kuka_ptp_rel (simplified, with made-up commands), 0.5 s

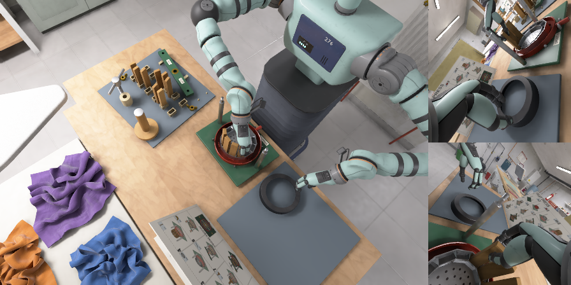R joints 95 33 -87 95 81 -48 53, 483 87 122, 1 4 -100, 59 81 4, 8, tips 14 29 105, 21 50 106, 5 50 105. L joints -2 82 -6 130 72 -51 27, 401 325 91, 18 5 -98, -84 53 -12, 26, tips 12 -20 105, 20 -59 105, 5 -58 105. Torso joints 276. Base. Camera 800 266 952, -28 -28 -92, -77 64 4

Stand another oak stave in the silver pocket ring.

R: PTP_REL {A1 4.39, A2 2.21, A3 1.95, A4 1.28, A5 7.04, A6 -2.88, A7 -1.36}
R: GRIP(18.9)
R: SET_thumb({thumb_x -0.3, thumb_y -10.2, thumb_z 1.2})
R: SET_index({index_x 0.3, index_y 9.7, index_z 1.0})
R: SET_middle({middle_x -0.2, middle_y 8.0, middle_z 1.0})
L: PTP_REL {A1 -0.15, A2 0.03, A3 0.11, A4 0.06, A5 -0.05, A6 0.06, A7 0.01}
L: GRIP(26.6)
